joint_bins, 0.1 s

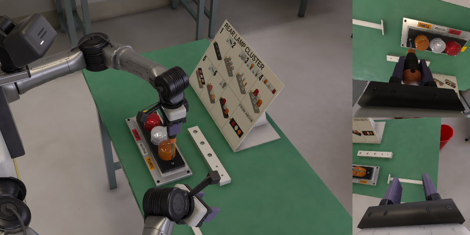R joints 61 73 -48 129 -117 70 41, 499 -328 1062, 70 16 -69, 23 -97 0, 48. L joints 92 11 -81 82 -89 99 -111, 548 -16 1035, 1 0 -100, 3 100 0, 31. Torso joints 276. Base. Camera 171 -854 1979, 30 65 -70, 91 -41 1

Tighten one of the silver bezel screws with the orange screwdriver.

128 128 128 128 128 128 128 131 128 128 128 128 128 128 169 0 128 128 128 128
